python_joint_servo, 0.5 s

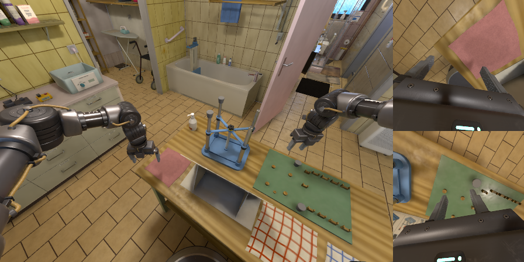R joints 97 50 -125 70 -60 12 114, 569 -524 152, 6 0 -100, -2 -100 0, 53. L joints 84 26 -106 82 -71 -3 146, 562 227 108, 0 0 -100, 0 -100 0, 110. Torso joints 715. Base. Camera 131 -4 729, 71 -3 -70, -5 -100 0
right.servo_j([1.689, 0.876, -2.176, 1.228, -1.046, 0.209, 1.991])
right.gripper.move(0.053)
left.servo_j([1.468, 0.447, -1.851, 1.426, -1.236, -0.045, 2.556])
left.gripper.move(0.110)
torso.move(0.715)
base.move(0.000, 0.000, 0.000)

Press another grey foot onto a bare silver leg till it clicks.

right.servo_j([1.487, 0.887, -2.155, 0.981, -0.919, 0.277, 1.821])
left.servo_j([1.470, 0.448, -1.851, 1.428, -1.238, -0.044, 2.556])
torso.move(0.713)
